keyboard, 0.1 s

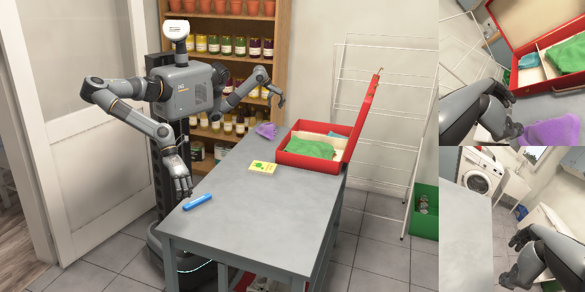R -150 761 1185, -1 100 0, 50 0 -87, 56, tips 16 11 124, 27 83 125, 6 83 124, -16 84 121. L 319 769 2105, -4 100 -1, -100 -4 -3, 43, tips 17 -17 124, 26 -76 125, 6 -77 124, -15 -77 121. Base. Camera 1748, -1 44 90, 100 2 0

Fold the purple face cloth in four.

R> x1 L> a4 f2 w1 x1
